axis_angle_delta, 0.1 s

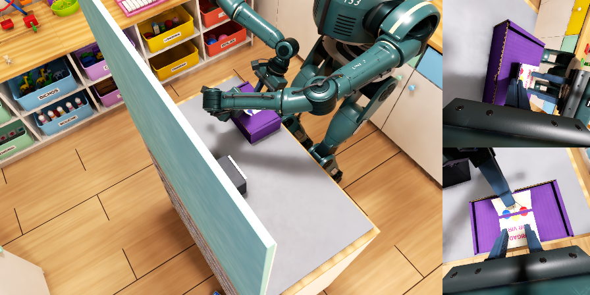R 391 -4 885, 51 -1 -86, -1 -100 0, 34. L 460 -4 893, -60 -20 -78, -79 1 61, 0. Base. Camera 869 644 1859, -23 -48 -85, -85 52 -6

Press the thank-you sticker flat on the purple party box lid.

right position: 0.4 -0.1 0.5; rotation: 0.03 1.00 0.03 0.4; gripper: 3.4
left position: 0.0 0.0 0.1; rotation: -0.61 0.78 -0.13 0.4; gripper: 0.0
base: 0.0 0.0 0.0
